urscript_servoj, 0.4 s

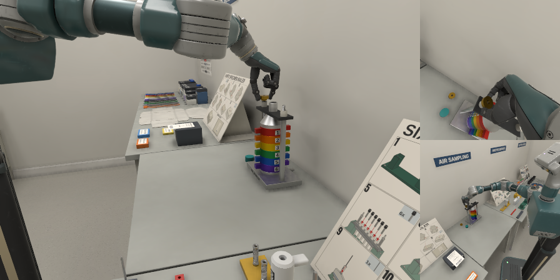R joints 73 49 -75 93 44 -80 71, 642 -244 243, 0 0 -100, 90 -45 0, 13, tips 16 26 125, 16 65 125, 6 45 69, -10 42 62, -22 41 56. Torso joints 750. Base. Camera -11 -833 388, 56 77 -31, 80 -60 -5
servoj([1.2770, 0.8495, -1.3021, 1.6214, 0.7702, -1.3993, 1.2378])
rq_move(219)
set_thumb([0.016, 0.026, 0.125])
set_index([0.016, 0.065, 0.125])
set_middle([0.006, 0.045, 0.069])
set_ring([-0.010, 0.042, 0.062])
set_little([-0.022, 0.041, 0.056])
set_torso([0.750])
set_base([0.000, 0.000, 0.0000])

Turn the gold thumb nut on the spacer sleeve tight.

servoj([1.2778, 0.8476, -1.3019, 1.6203, 0.7700, -1.3999, 1.2389])
rq_move(201)
set_thumb([0.014, 0.022, 0.124])
set_index([0.018, 0.070, 0.125])
set_base([0.000, 0.000, 0.0003])
